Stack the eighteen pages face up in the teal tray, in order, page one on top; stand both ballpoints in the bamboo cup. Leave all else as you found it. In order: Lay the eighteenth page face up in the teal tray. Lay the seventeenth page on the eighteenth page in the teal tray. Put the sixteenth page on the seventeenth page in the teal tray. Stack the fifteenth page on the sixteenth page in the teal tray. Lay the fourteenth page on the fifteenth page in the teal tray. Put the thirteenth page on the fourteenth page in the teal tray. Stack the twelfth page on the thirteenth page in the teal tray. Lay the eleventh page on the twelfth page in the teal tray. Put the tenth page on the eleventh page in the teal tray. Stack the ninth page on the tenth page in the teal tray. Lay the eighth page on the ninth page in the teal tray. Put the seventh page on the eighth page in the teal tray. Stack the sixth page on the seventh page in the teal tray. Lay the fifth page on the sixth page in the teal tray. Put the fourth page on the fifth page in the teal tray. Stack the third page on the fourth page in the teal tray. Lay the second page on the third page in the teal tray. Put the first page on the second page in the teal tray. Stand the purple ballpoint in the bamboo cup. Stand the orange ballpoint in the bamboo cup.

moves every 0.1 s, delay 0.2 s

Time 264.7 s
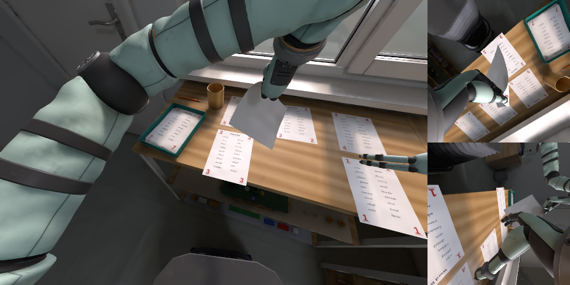C553 R605582290506582557401500511081t513481599i517598599m503598600e634562191 L529548325513550585508414550000t513465606i515457605m505463558e465532296 E506536

B506508509
hold
Li501507498
hold
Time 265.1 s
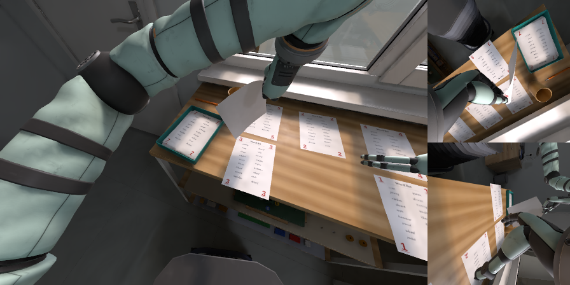C553 R605582290507582557401501511081t513481599i517598599m503598600e633562194 L529548324513550585507414550000t513465606i515458605m505463558e462532297 E506536

hold
L496500502500500499500
hold
hold
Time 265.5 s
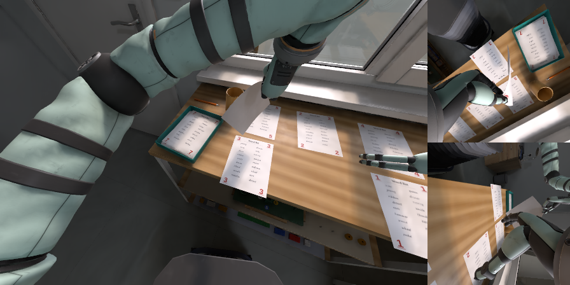C553 R604582291506582557401500511081t513481599i517598599m503598600e632562195 L529548325513550586508413550000t513465605i515458605m505463558e461532298 E506536

hold
hold
L477499509500505500500
L457498519500510500500e456511510
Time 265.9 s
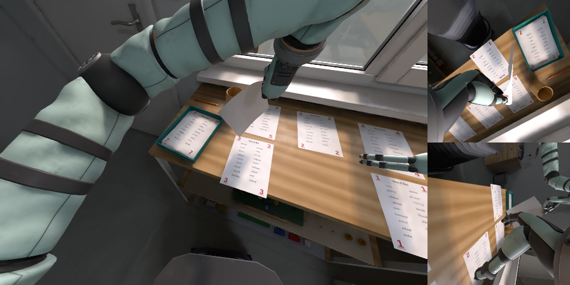C553 R604582290506582557401500511081t513481599i517598599m503598600e631563195 L529548325513550586507413549000t513465605i515458605m505463558e461532298 E506536

L449498522500512500500e450514508
L449498521500512500500
L451499521500512500500
L453499521500512500500
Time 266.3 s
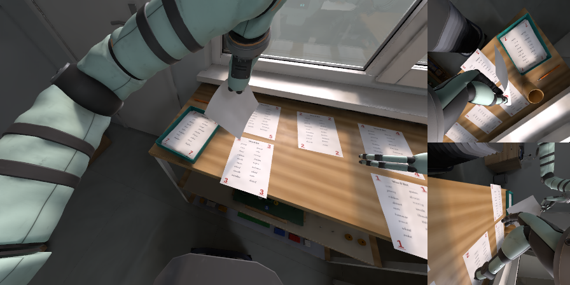C553 R604582291506582557401500511081t513481599i517598599m503598600e632562195 L512549333526550583515413548000t513465605i515458605m505463558e446536301 E506536

L454499520500510501500
L457498518500508501500e467511494
L463498516500506500500
L469499513500503500500
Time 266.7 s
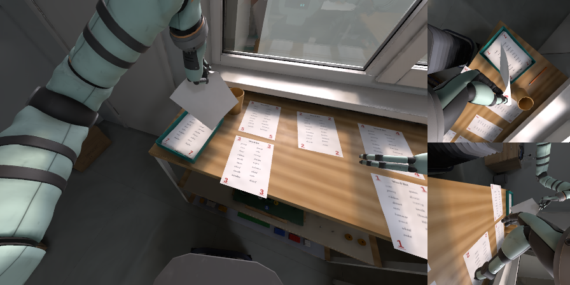C553 R605583291506582557401500511081t513481599i517598599m503598600e632563195 L492549342540550577523413545000t512465605i515458605m505463558e427545301 E506536

L476504507
L482509500
L486517491
L491523482
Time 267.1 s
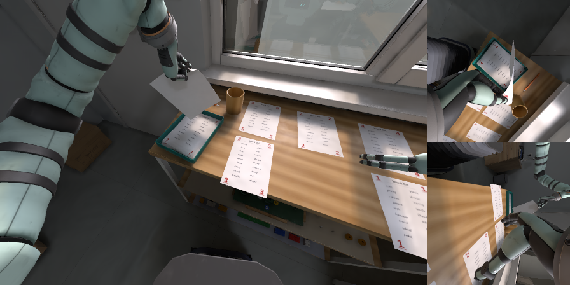C553 R605582290506582557401500511081t513481599i517598599m503598600e632563195 L480550347543550575525413544000t512465605i515458605m505463558e417548298 E506536

L493527474
L495529468
L496531466e486525489
L497534467
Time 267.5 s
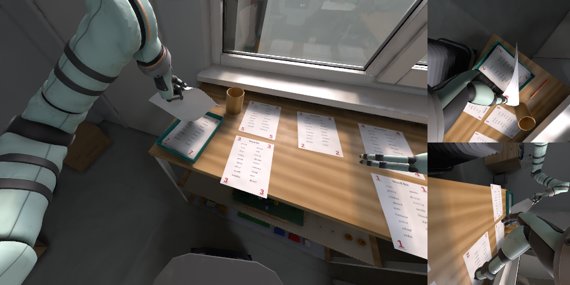C553 R605582290506582557401500511081t513481599i517598599m503598600e632563195 L476561338543550576524413543000t512465605i515458605m505463558e410555295 E506536

L499538470499501501500
L499541474498501501500
L500542480e498535487
L500540485498500501500e501537486
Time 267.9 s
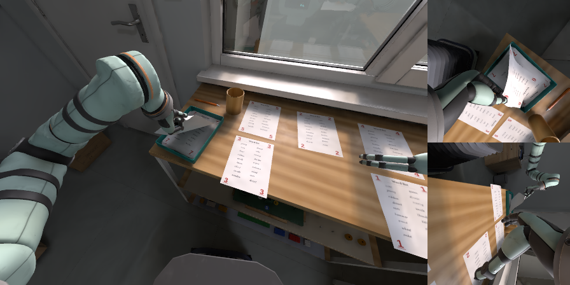C553 R605583291506582557401500511081t513481599i517598599m503598600e632563195 L476578325543550575525413543000t512465605i515458605m505463558e403566290 E506536

L500536489
L500530492
L500521494499500500500
L500511497
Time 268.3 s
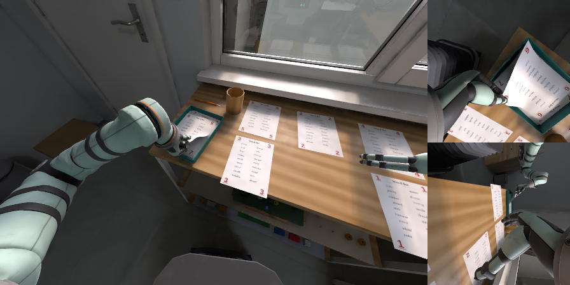C553 R605582291506582557401500511081t513481599i517598599m503598600e632563195 L476595319542552574526415545000t512465605i515458605m505463558e403581283 E506536

hold
L499500499
hold
hold
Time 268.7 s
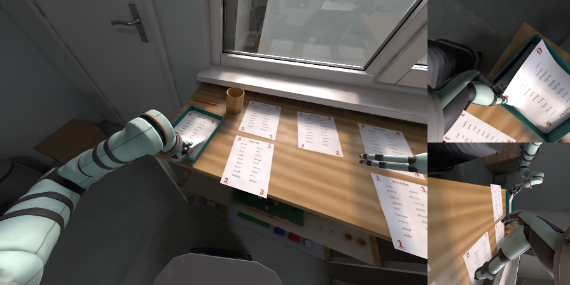C553 R605582291506582557401500511081t513481599i517598599m503598600e632563195 L476600318542553574526415546000t512465605i515458605m505463558e403586280 E506536

L500496500
L501495501t501496499i500502499m500500501
L501495501t500505500i498493501m500500503
L500495499t501511499i498486501m500500504
L497495495t501512499i498488500
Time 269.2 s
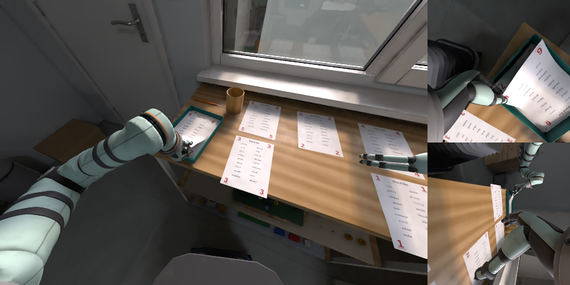C553 R605582291506582557401500511081t513481599i517598599m503598600e632563195 L476599319542553574526415546000t512465605i515457605m505463558e403586281 E506536

L495495492m500500502
L494495490
L494494490t500501500
L496487493e497489504
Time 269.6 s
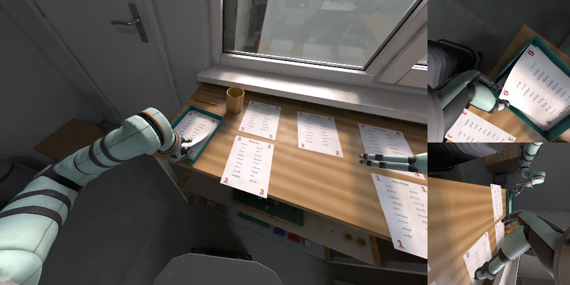C553 R605582291506582557401500511081t513481599i517598599m503598600e632563195 L476598317542553574526415546009t513476605i513445606m505463562e402584281 E506536

L498477496e499481510
L498471498e499474512
L499468499e500470512
L499468499e501470510
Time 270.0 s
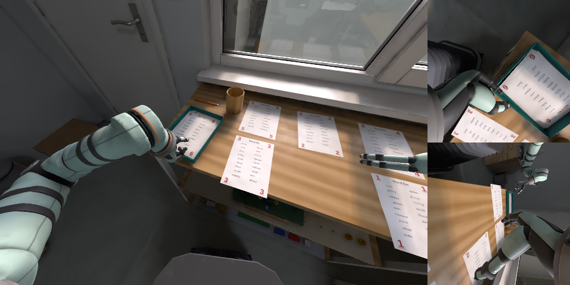C553 R605582290506582557401500511081t513481599i517598599m503598600e632562195 L474592314542553574526415546010t513477604i513444606m505463562e400578283 E506536

L499471499e501474508
L499479499499500500500e502482506
L499488500
L500494500500500500500
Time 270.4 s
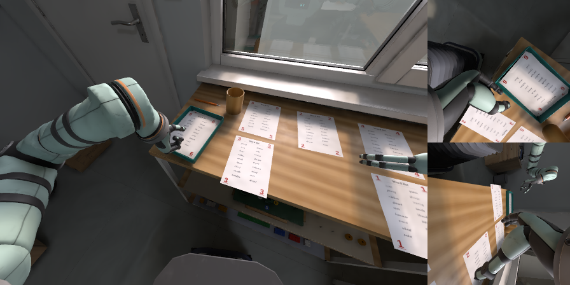C553 R605582291506582557401500511081t513481599i517598599m503598600e632563196 L474579314542553574526415546010t513477605i513444606m505463562e399565287 E506536

hold
hold
hold
B501499498
